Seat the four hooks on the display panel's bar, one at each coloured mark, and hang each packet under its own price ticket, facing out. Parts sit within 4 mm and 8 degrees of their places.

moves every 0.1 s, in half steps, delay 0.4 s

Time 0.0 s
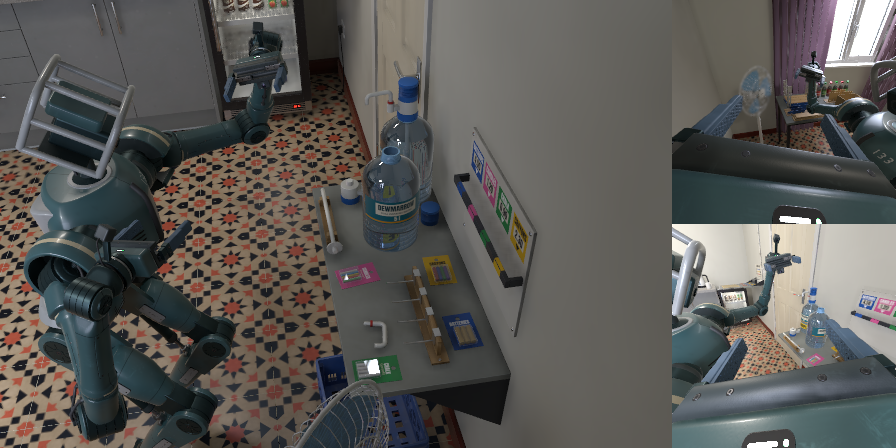C540 R413700485537508593591477465110e379768428 L449679572490508401403521511110e434746646

hold
B502500504
B507499514
B514498528
B521497542
B527496553
B531496563
B535496571
B537497575
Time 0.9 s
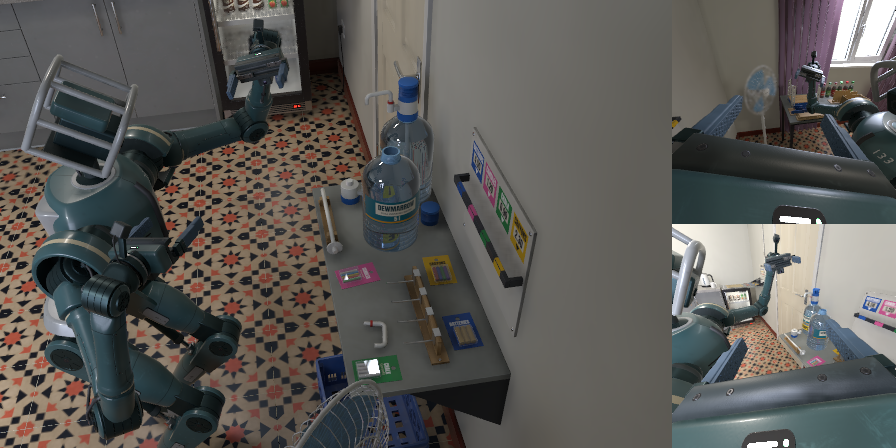C540 R418699487534507594592477469110e386768429 L451679575494508400403522507110e433746649

B538496577
B538496576
B536496572
B532497565
B527497556
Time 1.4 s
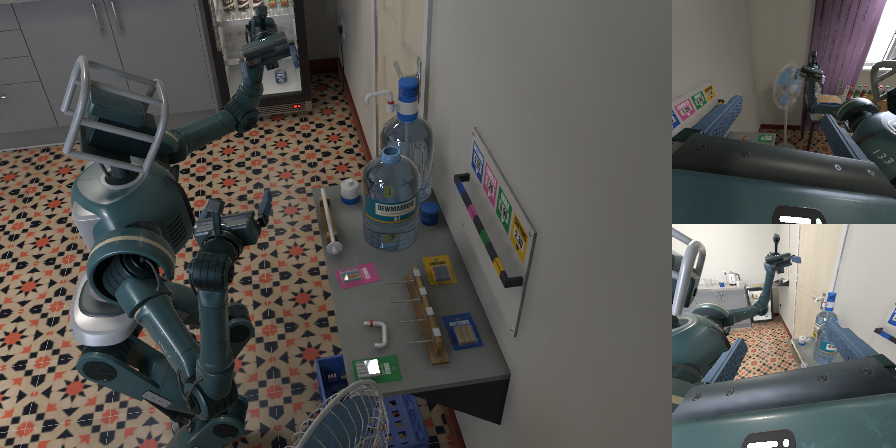C540 R452700505508508599597477494110e431768438 L460679598520508402404521482110e424746663

B522497545
B516498532
B509499518
hold
hold
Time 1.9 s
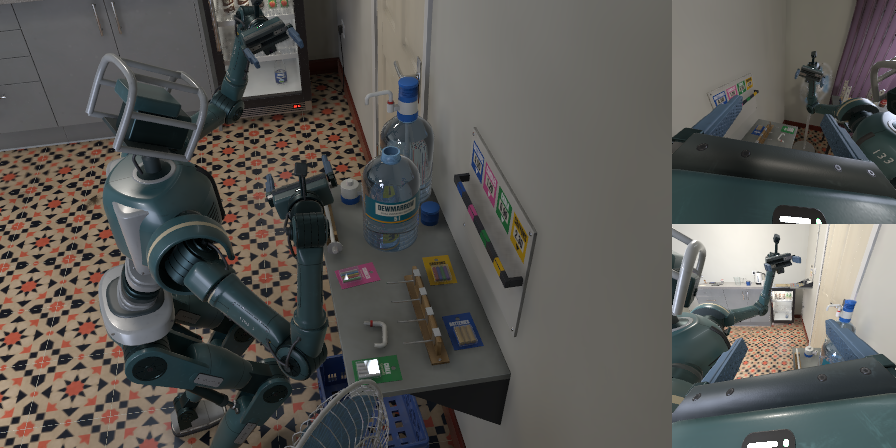C540 R477700528484508598596477518110e474768459 L462679621543508410411521459110e412746676

hold
hold
hold
E494500
E473501
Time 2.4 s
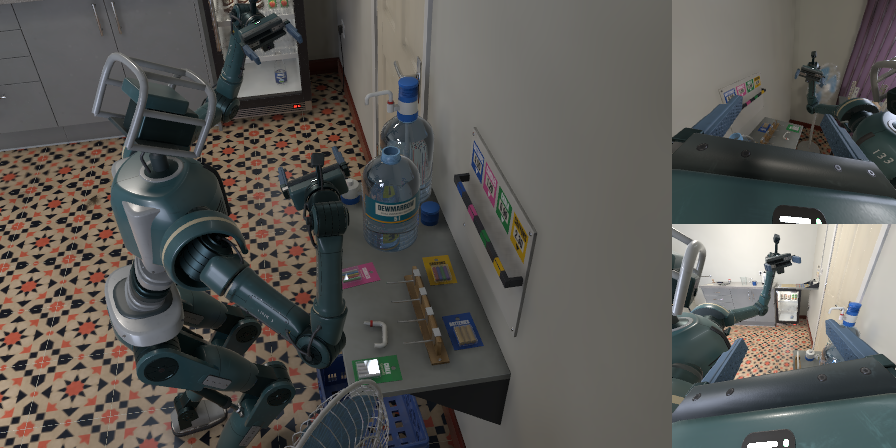C540 R481700533479507598595477522110e484768467 L462679625547508412413521455110e408746678

E441502
E406503
E379503
E363503
E363503
E377503
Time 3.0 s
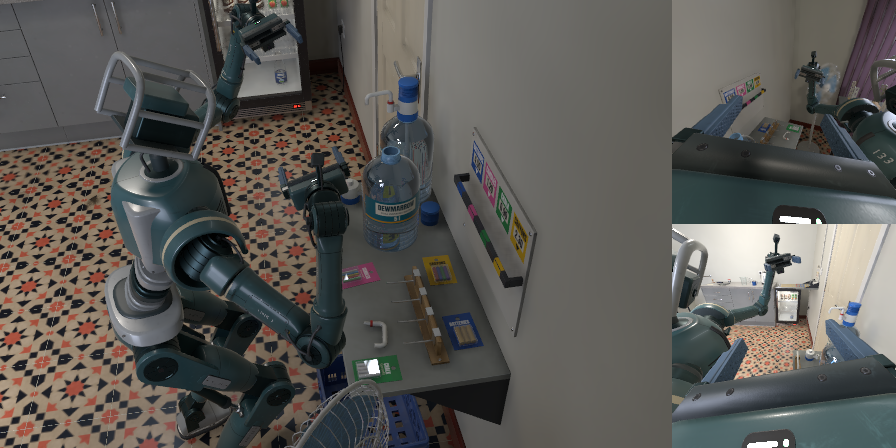C540 R481700533479508598595477522110e484768466 L462679625547508412413521455110e408746678

E405503
E441502
hold
hold
hold
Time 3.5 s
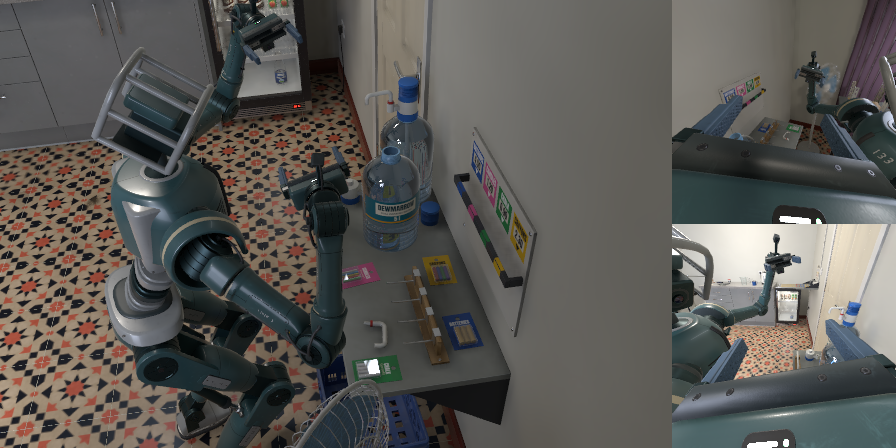C540 R481700533479508598595477522110e484768466 L462679625547508412413521455110e408746678

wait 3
L500502500
R500510500e500510500 L500510500e500510500
R500528500e500528500 L500526500e500526500
R500542500e500542500 L500540500e500540500
R500542500e502542499 L500544500e502544499
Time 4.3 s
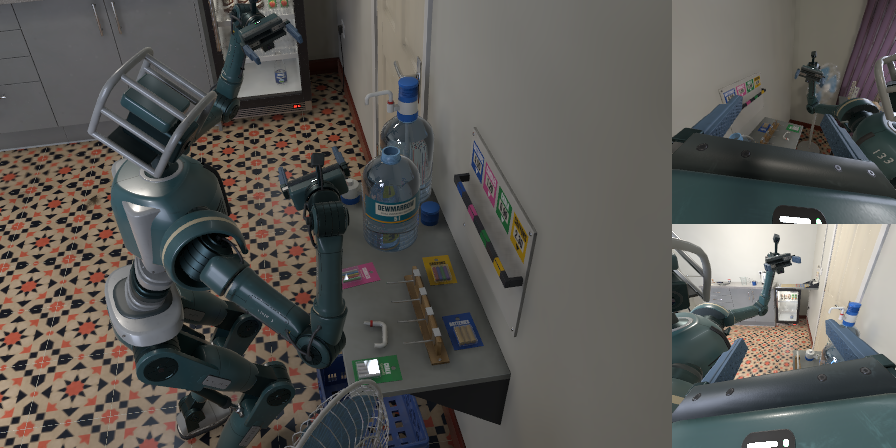C540 R481700533479508598595477522110e484768466 L462679625547508412413521455110e408746678

R500534500e502534499 L500534500e502536499
R500520500 L500518500
L500506500
hold
hold
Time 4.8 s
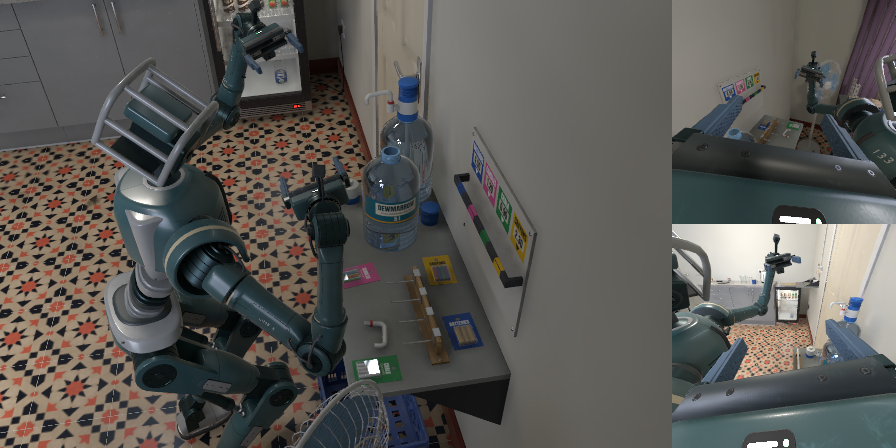C540 R481707533479507598595477522110e484776466 L462687625547508412413521455110e408753678

hold
hold
R501502502
R507506508495502504500
R516512516490506508500
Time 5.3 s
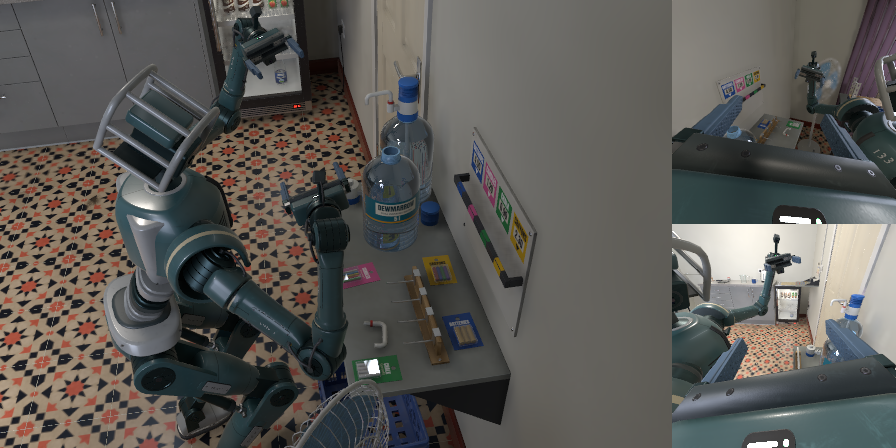C540 R481710533479507598595477522110e484778466 L462689625547508412413521455110e408756678

R524520524483512514500e500484487
R535532531476518518500e499480484
R543542536471522522500e498476482
R554554537469528527500
R564568534466534530500
R571582525462540531500
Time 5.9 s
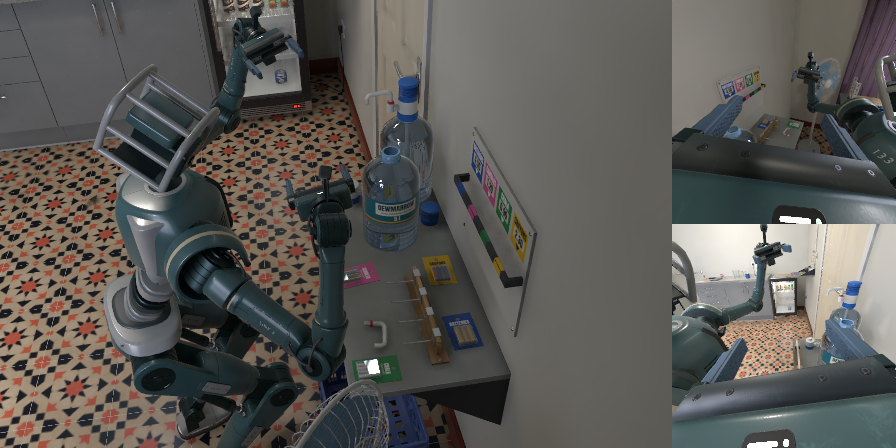C540 R485713537484515598597486518110e484777465 L462689625547508412413521455110e408756678

R576592513459546530500e484462465
R582602499459552530500e479460461
R584610479461556529500e474460460
R582614461462560527500e473462462
R578614441464562524500e472464465
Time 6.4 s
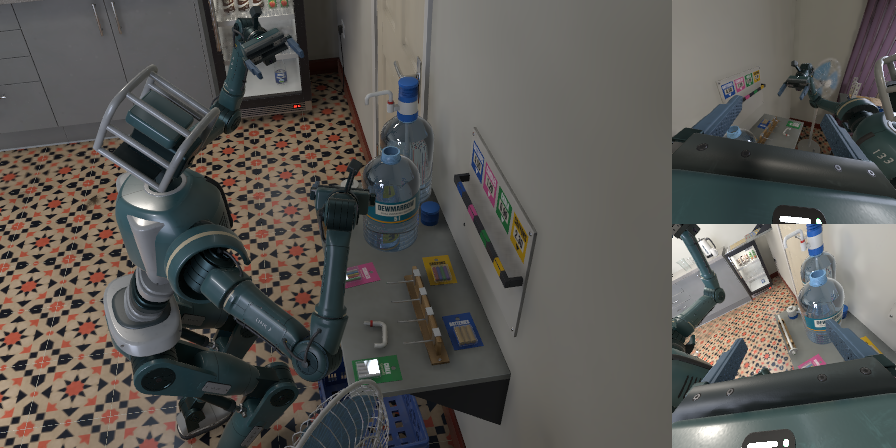C540 R498728545502540592599510493110e482769458 L462689625547508412413521455110e408756678

R570608425464562520500e470466466
R562604413468560517500e469468468
R551596406471558514500e470472472
R540586403473552509500e471478476
R530574404477548505500e471482476
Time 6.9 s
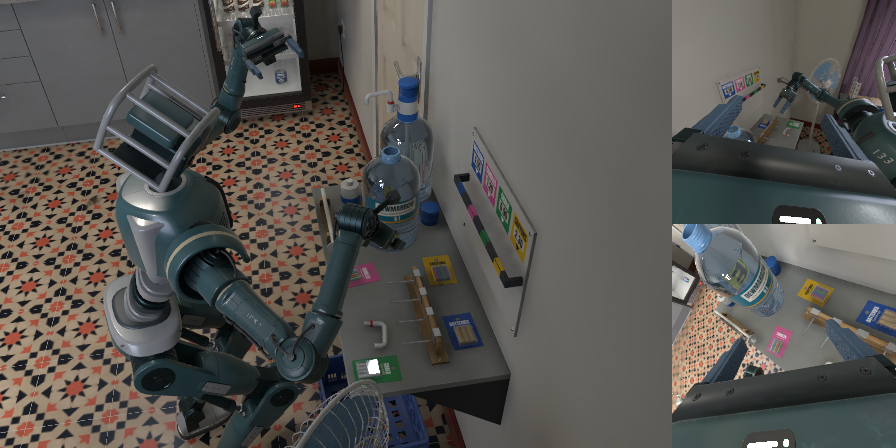C540 R521760536530575559573522436110e476759449 L462689625547508412413521455110e408756678

R520562412480542504500e472486480
R513550422484534503500e477488482
R507540437489526504500e481490487
R504526454492518502500e487492492
R502516474494512500500
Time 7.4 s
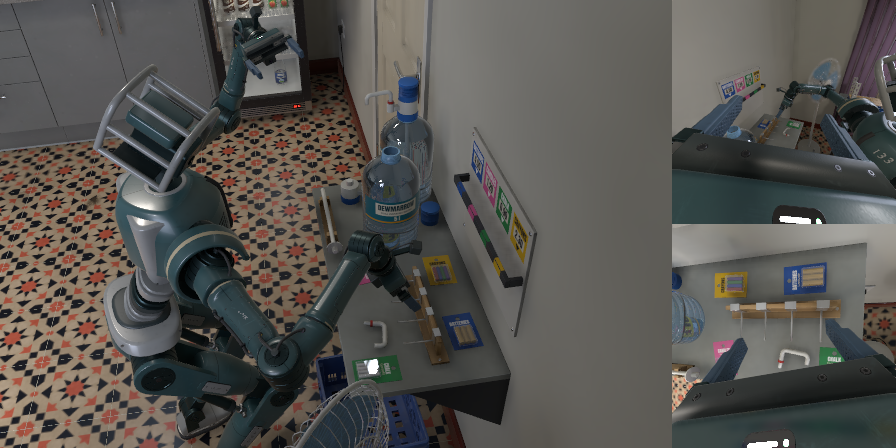C540 R533783512542588522532508406110e468752441 L462689625547508412413521455110e408756678

R501506489
L500500500
hold
hold
R509514501500500500460
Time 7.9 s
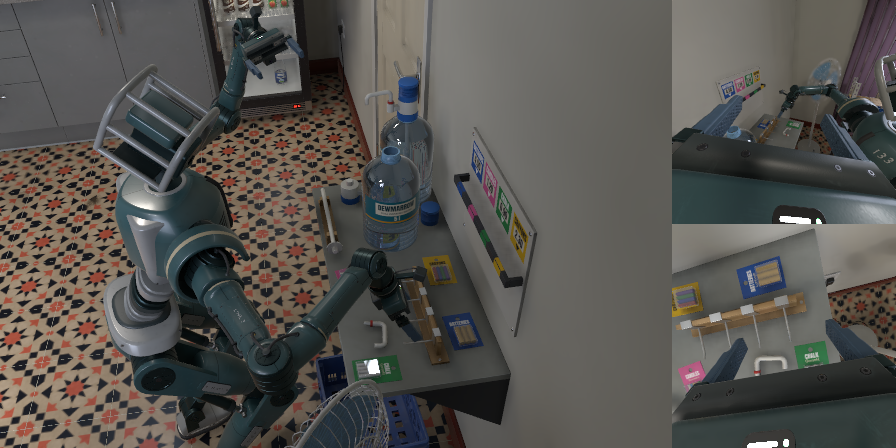C540 R534790499543590506514500401110e463750438 L462689625547508412413521455110e408756678

R518532503500500500460
R527546504500500500460
R529548505500500500460
R527542504500500500460
R520532502500500500460
R509516501500500500460
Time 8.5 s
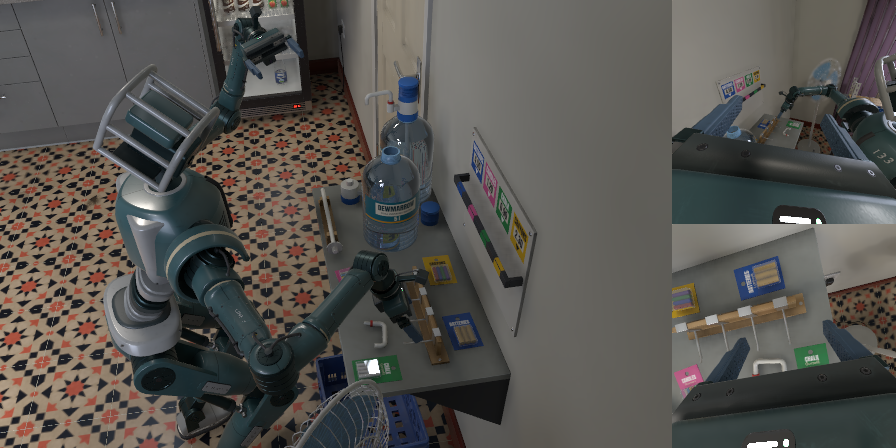C540 R536794499543590506514500401098e464751439 L462689625547508412413521455110e408756678

R502504499500500500466
R500500500
hold
hold
hold
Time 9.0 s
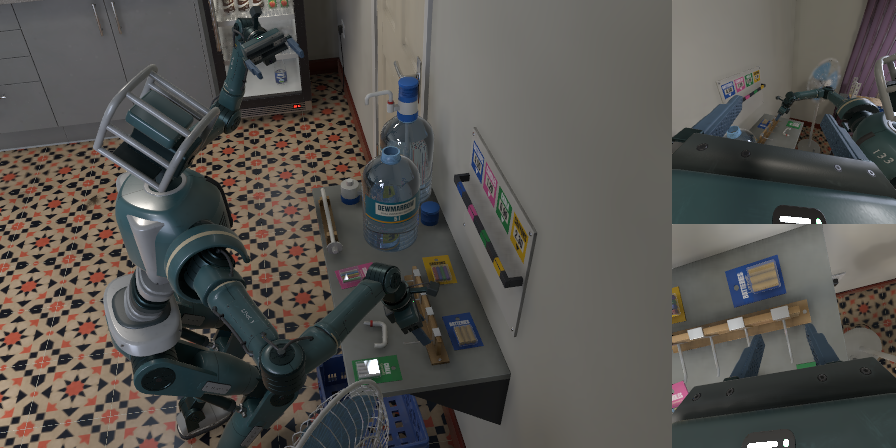C540 R541803500543590506514500401058e467755441 L462689625547508412413521455110e408756678

R507526502
R513552502
R513558502
R511546501
R507526502e505500503
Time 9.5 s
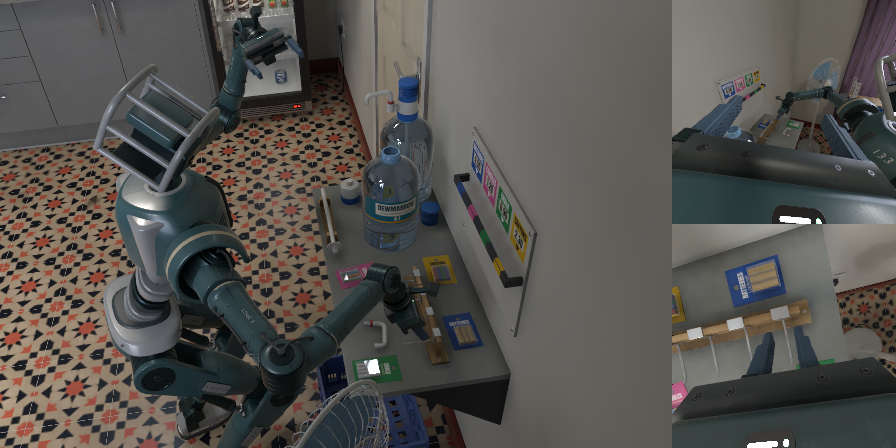C540 R541803500543590506514500401028e467754441 L462689625547508412413521455110e408756678

hold
hold
R499500498498500501472
hold
R500500500
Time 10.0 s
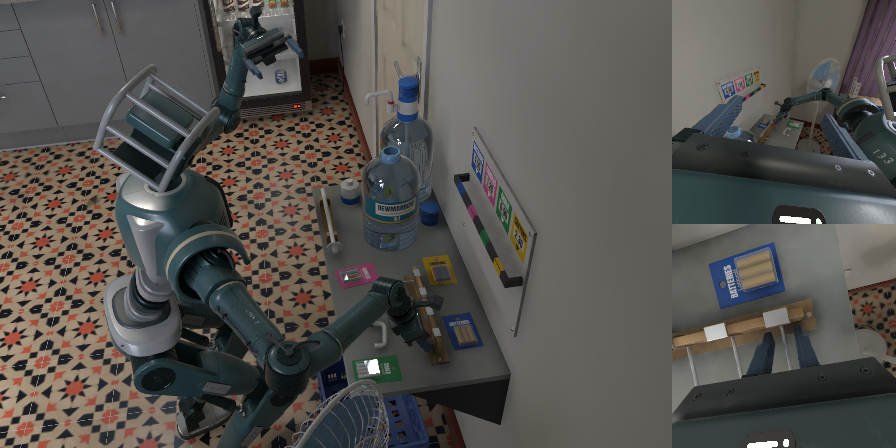C540 R544815501543590506514500401028e469757443 L462689625547508412413521455110e408756678

hold
hold
hold
hold
hold
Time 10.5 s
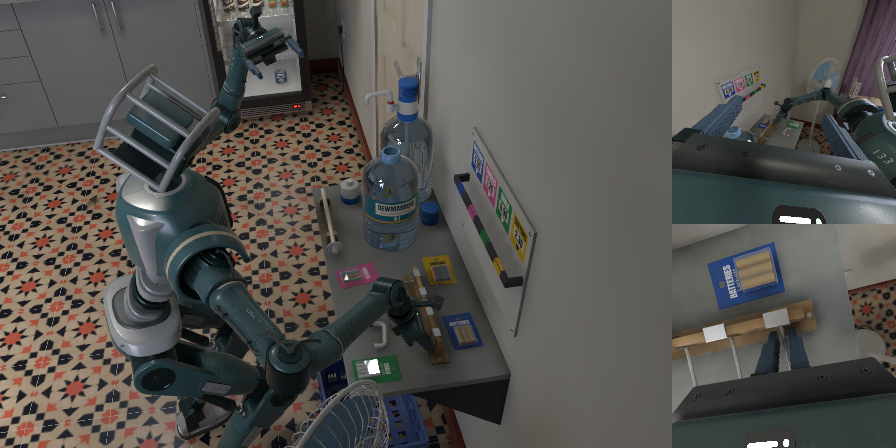C540 R544815501543590505514499401010e470757443 L462689625547508412413521455110e408756678

R500474500
R502444499
R510414499
R522400495
R534394493
R541396491501498502500
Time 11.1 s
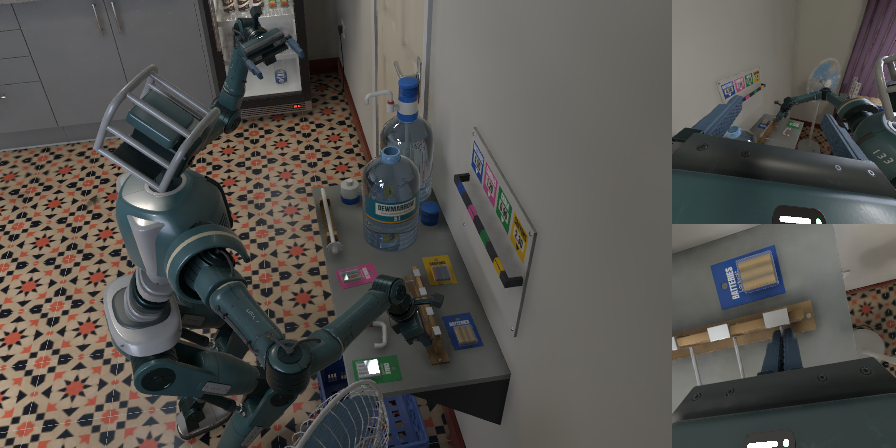C540 R544811500543590505514499401003e470757443 L462689625547508412413521455110e408756678

R543396490
R542396488
R542396488
R543396490
R543398490
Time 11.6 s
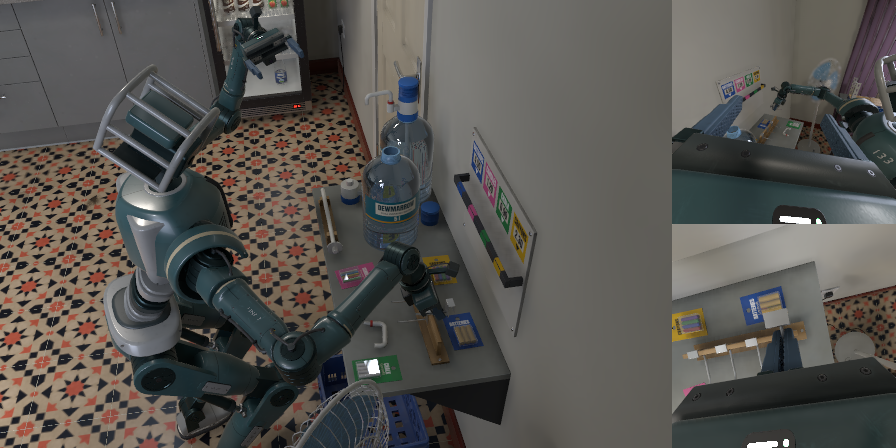C540 R552785499542591506515500401003e474755446 L462689625547508412413521455110e408756678

R539404490
R531424492
R523446495
R513474496
R504492499500500500500
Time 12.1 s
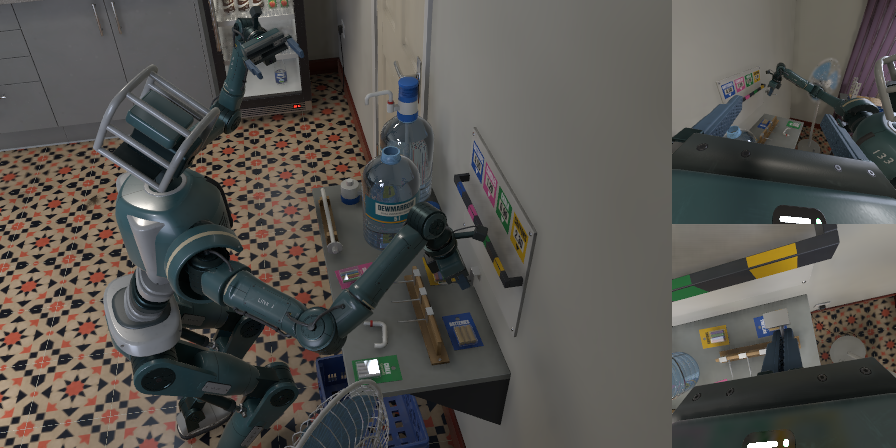C540 R564758496542591506515500401003e486750459 L462689625547508412413521455110e408756678

hold
hold
hold
hold
hold
R520500502
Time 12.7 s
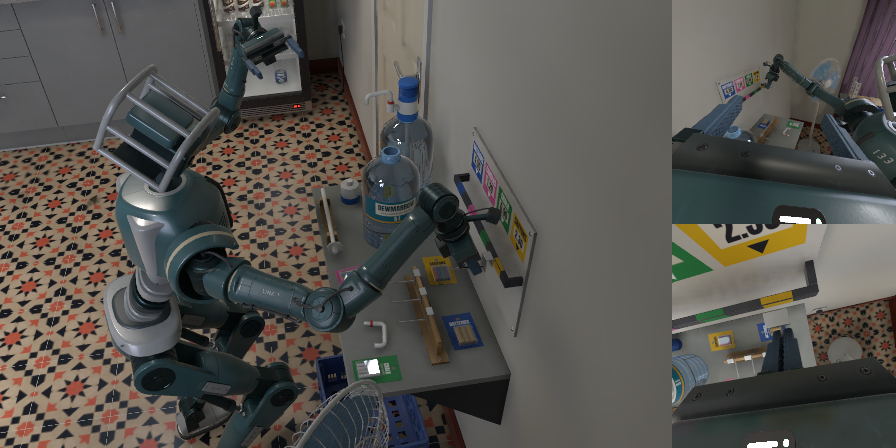C540 R568748495542591506515499401003e491743467 L462689625547508412413521455110e408756678

R539500502498500501500
R535500503
R521500501
R511506501
R504512501
R500520500
R497524499
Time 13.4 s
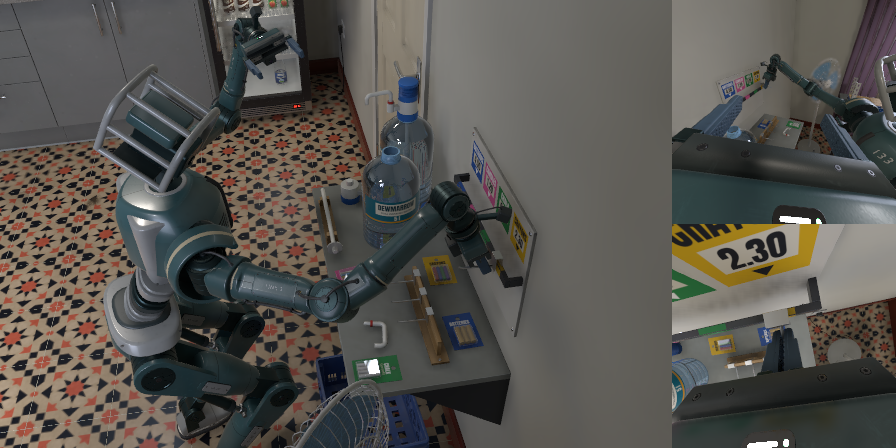C540 R573749495541591505515499401003e493741472 L462689625547508412413521455110e408756678

R498524501
R500520500
R500512500
hold
hold
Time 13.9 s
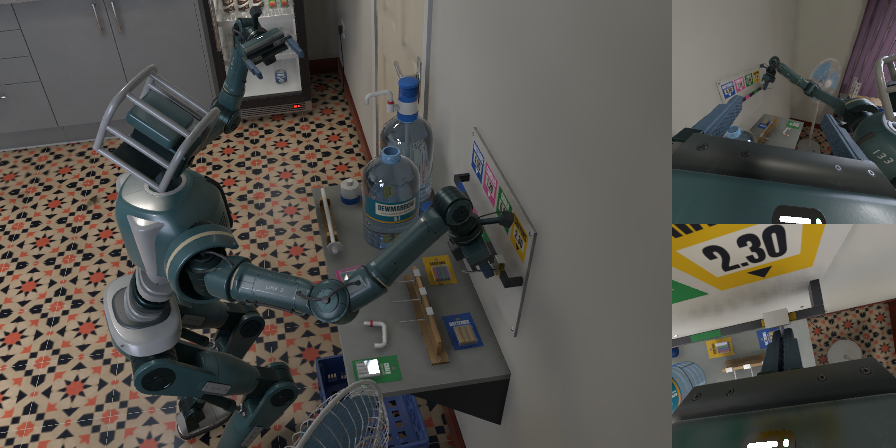C540 R575752495542591505515498401003e493743471 L462689625547508412413521455110e408756678

R500502500
hold
hold
R500502500500500500517
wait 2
R500500500
hold
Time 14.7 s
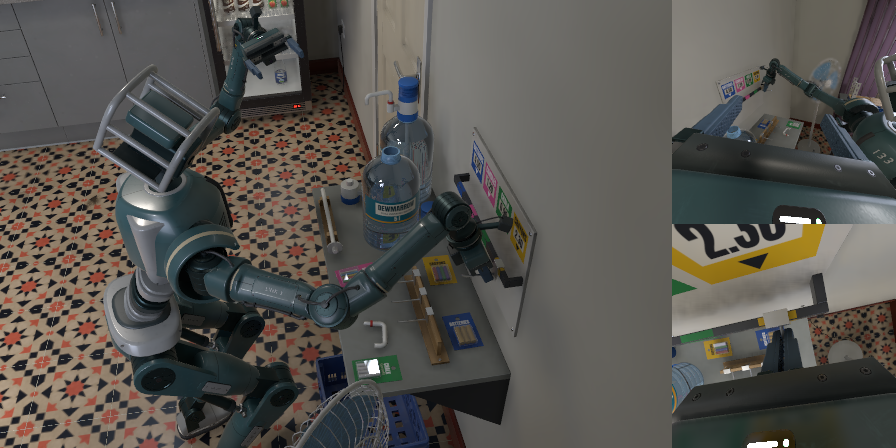C540 R575755495542591505515499401003e492745470 L462689625547508412413521455110e408756678

hold
R487502498
R463506495
R434514492
R412522493
R411540504
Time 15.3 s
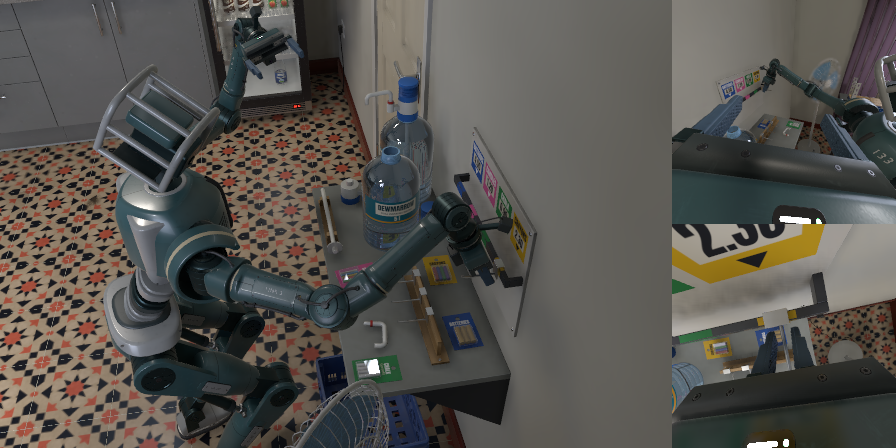C540 R574755495542591505515499401020e492745470 L462689625547508412413521455110e408756678

R428564523
R448584540501500502503
R459594549
R465594553502500499500
R467594553e489514491
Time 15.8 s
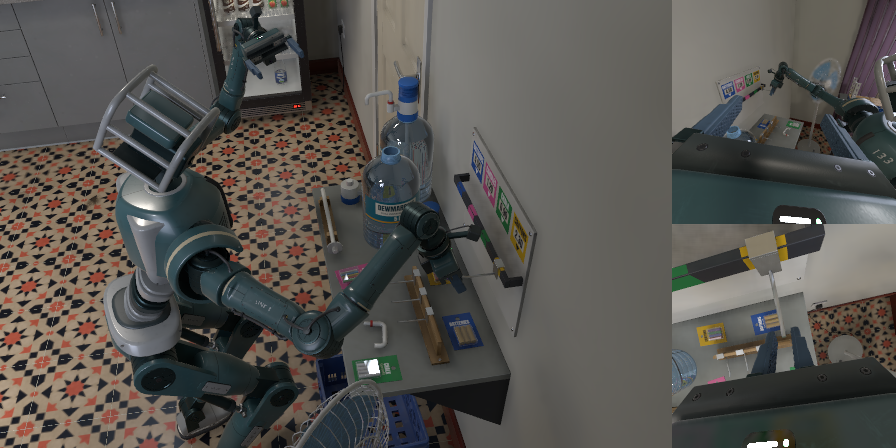C540 R559759494543590505515498401020e483751455 L462689625547508412413521455110e408756678

R466592551500500500504e494510496
R467590548500500500500
R472576543
R479558532
R488536521
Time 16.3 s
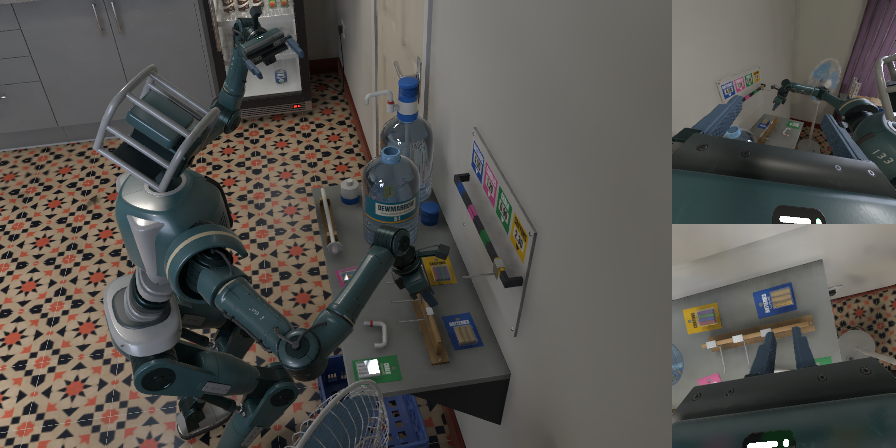C540 R546784507543590505515499401023e476756449 L462689625547508412413521455110e408756678

R495516510
hold
hold
hold
hold
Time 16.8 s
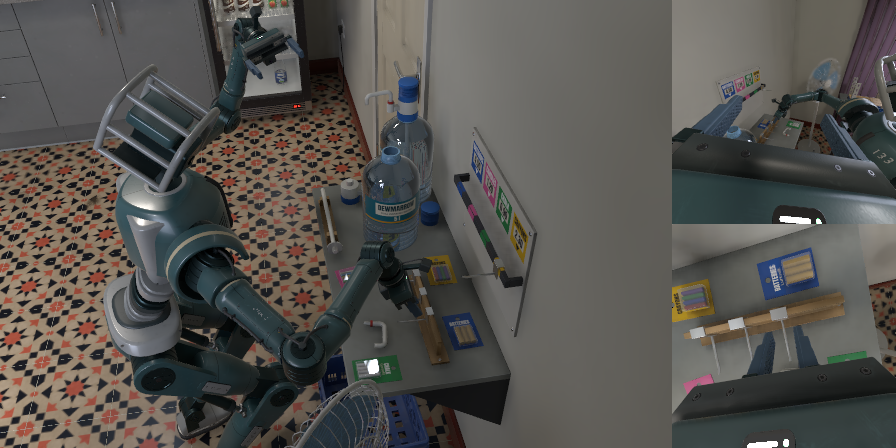C540 R539801516543590505515499401027e477759450 L462689625547508412413521455110e408756678

hold
R504518499
R508536499
R511548501
R511548503
R509540501
R507530502
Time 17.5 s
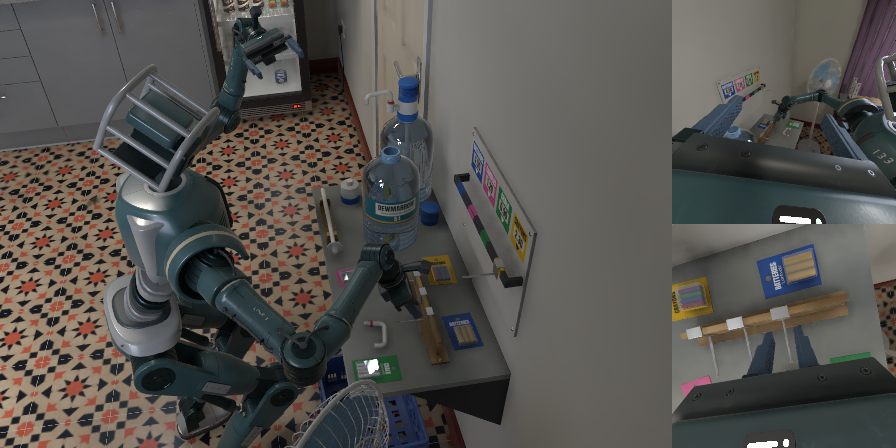C540 R539804517543590506515499401027e477760450 L462689625547508412413521455110e408756678

R504516501
hold
hold
R500498500502500499473
hold
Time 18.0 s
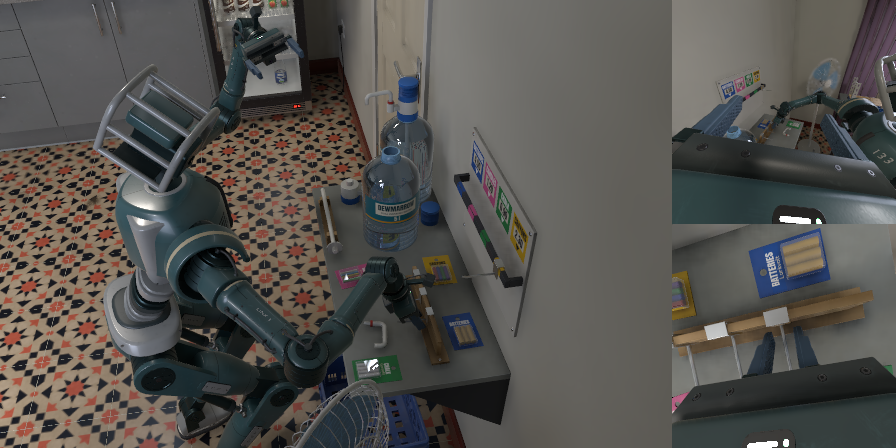C540 R541814517543590506515499401027e477763451 L462689625547508412413521455110e408756678

R500500500500500500500
hold
R500500500
hold
hold
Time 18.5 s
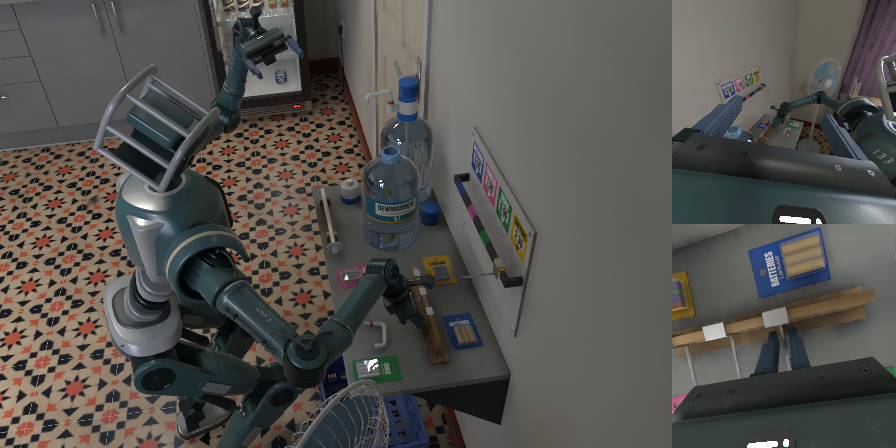C540 R542815517543590506515500401010e477763451 L462689625547508412413521455110e408756678

hold
R500474500
R504444499
R521420500
R542408501
R556400503
R551400502
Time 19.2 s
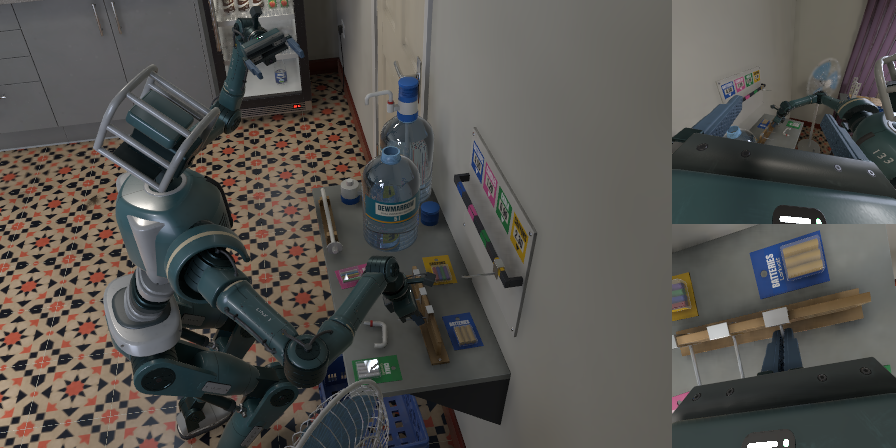C540 R542811517542590506515500401003e477763451 L462689625547508412413521455110e408756678

R546396500
R542392499
R538390500
R534392502
R532394500
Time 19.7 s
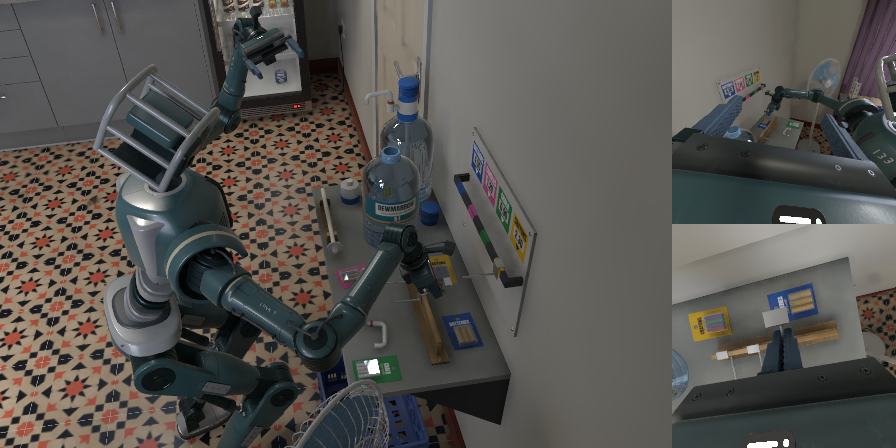C540 R552790517543590506515500401003e484759457 L462689625547508412413521455110e408756678

R527400500
R521418500
R515442499
R508470499
hold
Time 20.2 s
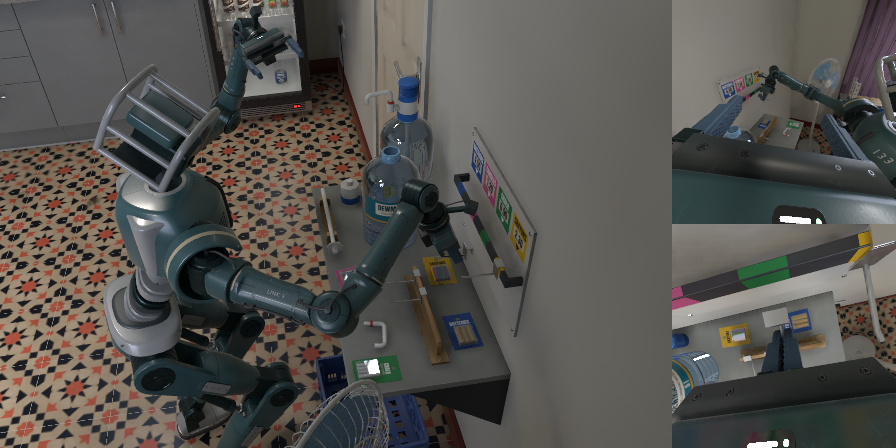C540 R562761517543590506514499401003e492750470 L462689625547508412413521455110e408756678

hold
hold
hold
hold
hold
R516500503
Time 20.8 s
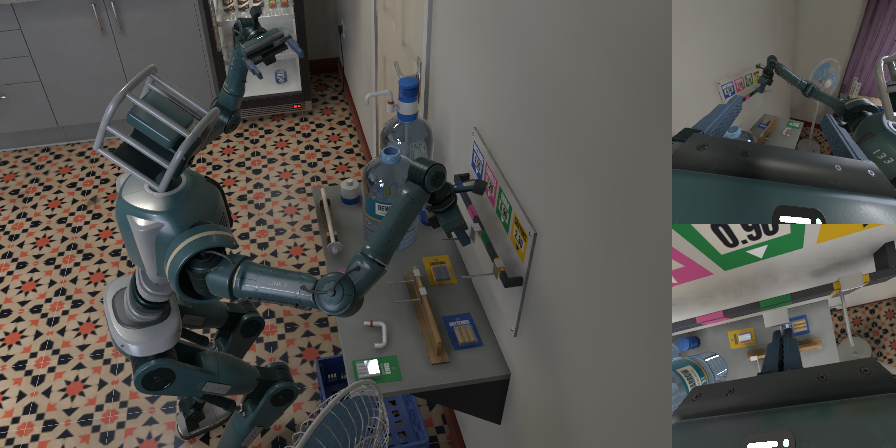C540 R565748517543590505514499401003e495743476 L462689625547508412413521455110e408756678

R531502505
R531502505
R520502502
R509504501
R503510501
R500520500
R500524500
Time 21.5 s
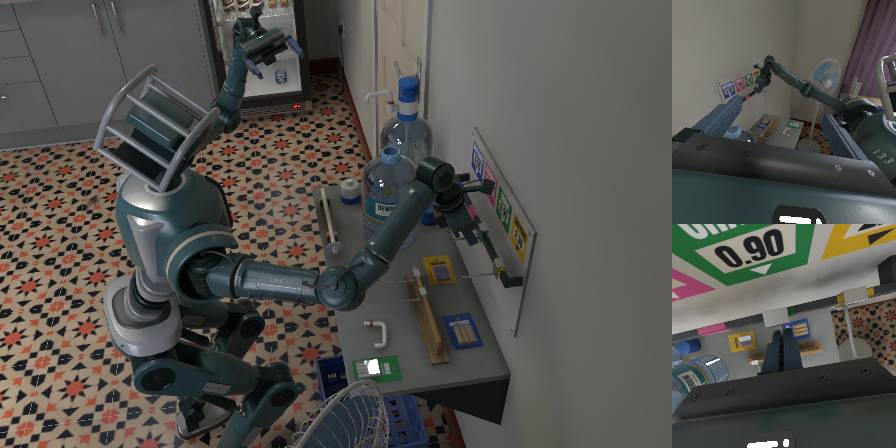C540 R570749518543590506514499401003e496742480 L462689625547508412413521455110e408756678

R500526500
R500522500
R500512500
hold
hold
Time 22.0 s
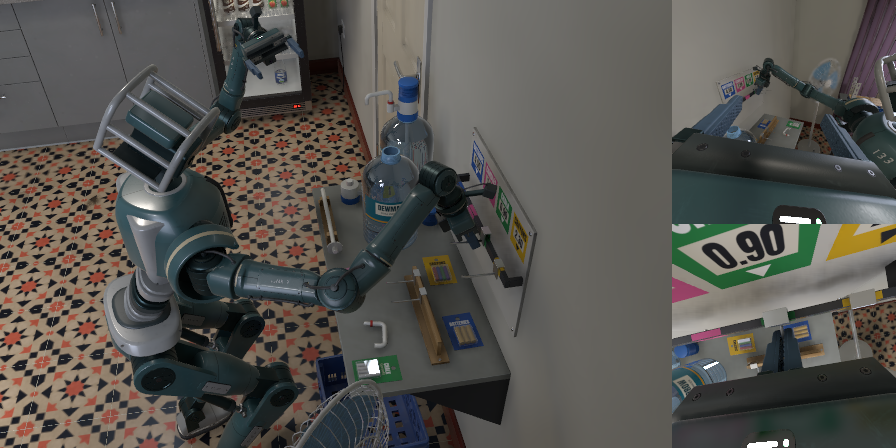C540 R571752518543590505514499401003e496743479 L462689625547508412413521455110e408756678

hold
hold
hold
hold
R500502500500500500517
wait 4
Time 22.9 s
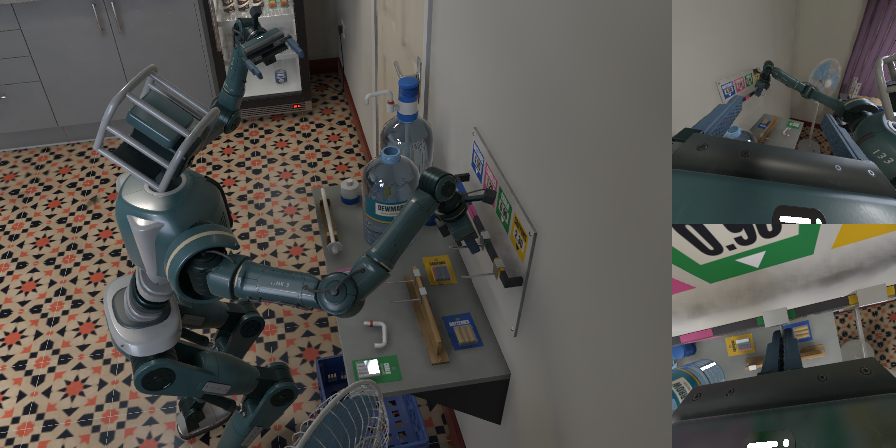C540 R571755518543590506514499401003e496745478 L462689625547508412413521455110e408756678

hold
R487500498
R463504495
R436512491
R415522490
R413538499
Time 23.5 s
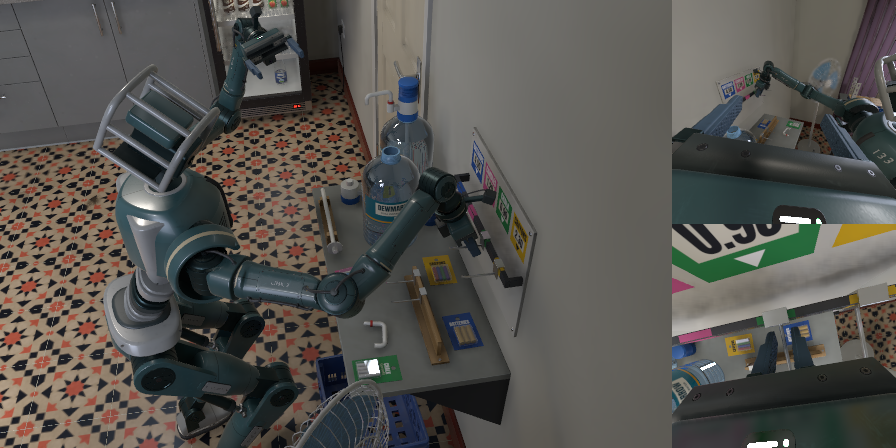C540 R571755518543590506514499401020e496745478 L462689625547508412413521455110e408756678

R427564515
R447584530499500503503e479524469
R460594538
R467596540501500502504
R467598540
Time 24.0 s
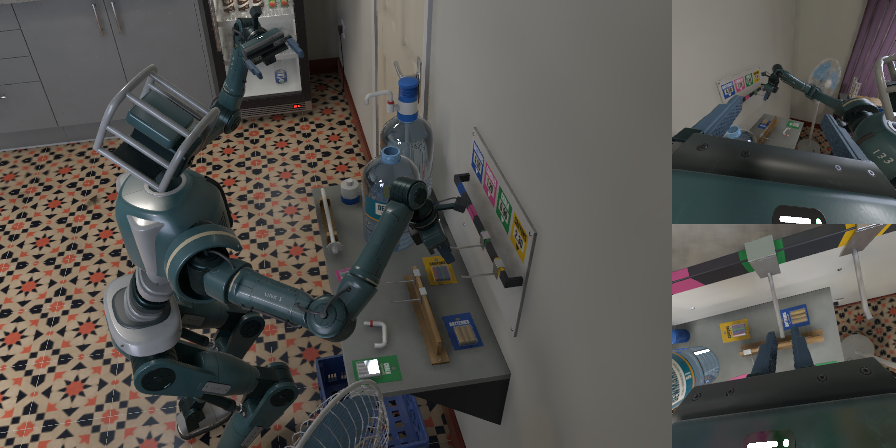C540 R554760517544590505514499401020e490751465 L462689625547508412413521455110e408756678

R468594538
R468590538
R473578534500498500503
R481560525
R488536514
